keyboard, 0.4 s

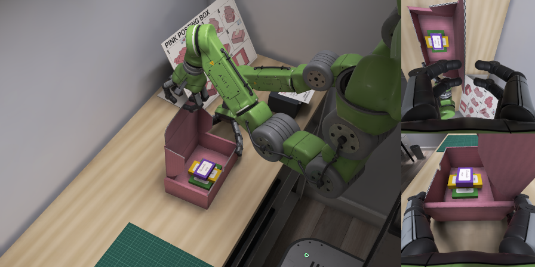R 47 1237 1076, -40 47 -79, -89 0 45, 126, tips 19 -80 142, 18 82 141, -18 83 141, -18 -83 141. L -58 998 1034, -23 97 11, -86 -26 43, 21, tips 18 18 131, 18 -18 131, -18 -18 131, -18 18 131. Base. Camera 1287, 0 74 67, 100 0 0

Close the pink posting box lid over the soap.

R> thumb -1 2 1 index 0 -3 0 middle 0 -4 0 ring 0 6 1
